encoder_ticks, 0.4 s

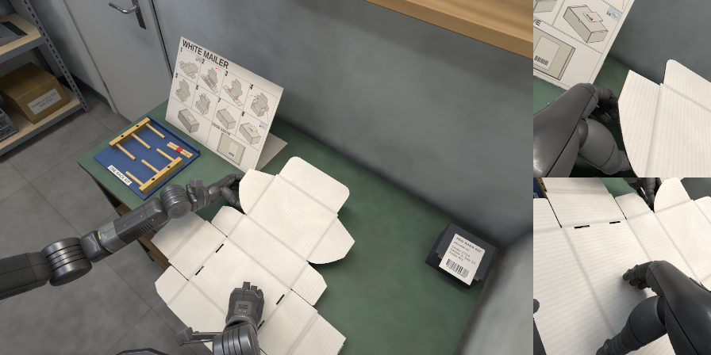R joints 64 60 -69 118 63 -58 24, 448 -188 24, -3 2 -100, 82 57 -1, 96, tips 15 -12 123, 21 106 124, 4 106 125, -13 107 122, -28 104 102. L joints 46 2 -26 64 24 -31 70, 717 -1 49, 40 -82 -41, -90 -43 0, 55, tips 15 -12 124, 21 -82 125, 4 -82 125, -12 -82 122, -28 -85 109. Torso joints 268. Base. Camera 332 -366 862, 46 38 -81, 64 -77 0
2775,2733,1263,3389,2767,1392,2315,96,15,-12,123,21,106,124,4,106,125,-13,107,122,-28,104,102,2575,2074,1758,2773,2322,1691,2841,55,15,-12,124,21,-82,125,4,-82,125,-12,-82,122,-28,-85,109,268,0,0,2048

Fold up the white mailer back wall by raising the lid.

2775,2720,1252,3370,2788,1379,2300,96,15,-12,123,21,106,124,8,105,127,-13,107,122,-28,104,102,2608,2104,1712,2794,2441,1659,2790,55,19,-12,124,21,-82,125,4,-82,126,-12,-83,122,-28,-85,109,268,0,0,2048
